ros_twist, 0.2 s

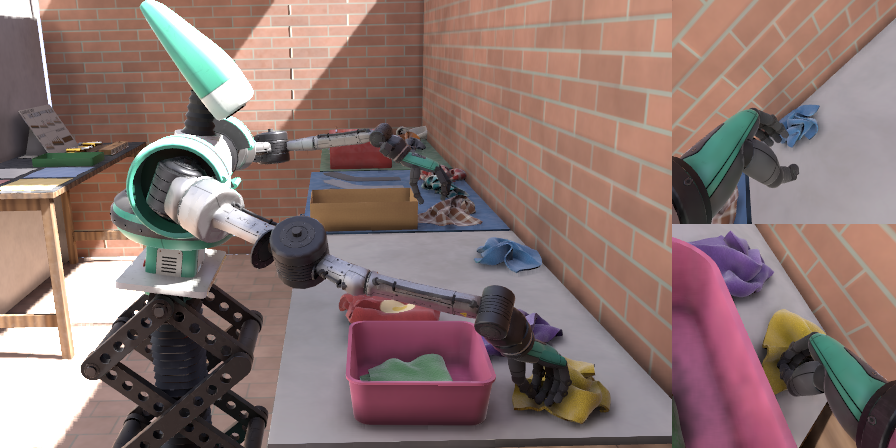R 666 -437 14, 3 3 -100, 82 57 4, 0, tips 17 56 116, 21 62 123, 4 59 122, -12 63 121, -28 65 109. L 611 345 179, 20 -4 -98, -96 18 -20, 45, tips 15 -17 124, 21 -77 125, 4 -77 125, -12 -77 121, -28 -79 110. Base. Camera 348 -1437 600, 0 96 -27, 100 0 -2

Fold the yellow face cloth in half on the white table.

right_twist: {linear: {x: 0.001, y: 0.003, z: 0.000}, angular: {x: 0.00, y: 0.00, z: 0.00}}
right_gripper: {position: 0.007}
right_thumb: {thumb_x: -0.020, thumb_y: -0.129, thumb_z: 0.070}
right_index: {index_x: 0.002, index_y: 0.066, index_z: 0.029}
right_middle: {middle_x: 0.000, middle_y: 0.013, middle_z: 0.017}
right_ring: {ring_x: 0.000, ring_y: -0.023, ring_z: -0.001}
right_little: {little_x: -0.001, little_y: -0.027, little_z: 0.000}
left_twist: {linear: {x: 0.000, y: 0.000, z: 0.000}, angular: {x: 0.00, y: 0.00, z: 0.00}}
left_gripper: {position: 0.044}
left_thumb: {thumb_x: 0.000, thumb_y: 0.000, thumb_z: 0.000}
left_index: {index_x: 0.000, index_y: 0.000, index_z: 0.000}
left_middle: {middle_x: 0.000, middle_y: 0.000, middle_z: 0.000}
left_ring: {ring_x: 0.000, ring_y: 0.000, ring_z: 0.000}
left_little: {little_x: 0.000, little_y: 0.000, little_z: 0.000}
cmd_vel: {linear: {x: 0.000, y: 0.000}, angular: {z: 0.00}}
